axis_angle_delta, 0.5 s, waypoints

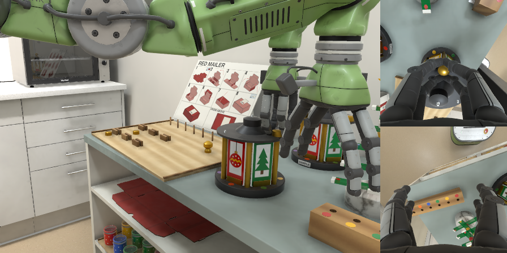R 484 -332 175, 0 0 -100, 0 100 0, 126, tips 18 -74 147, 18 74 147, -18 74 147, -18 -74 147. L 580 -75 153, 0 0 -100, -82 -57 0, 0, tips 19 4 146, 18 -6 146, -18 -4 146, -18 5 147. Base. Camera 135 -702 353, 33 91 -25, 94 -34 1

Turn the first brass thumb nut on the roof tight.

right position: 0.0 0.0 0.0; rotation: -0.79 -0.55 0.26 0.1
left position: -0.1 0.0 0.1; rotation: 0.00 0.01 -1.00 63.1; gripper: 0.0; thumb: -0.1 -2.6 -1.7; index: 0.0 3.6 -2.6; middle: 0.0 3.7 -2.7; ring: 0.0 -3.8 -2.8
base: 0.0 0.0 0.0
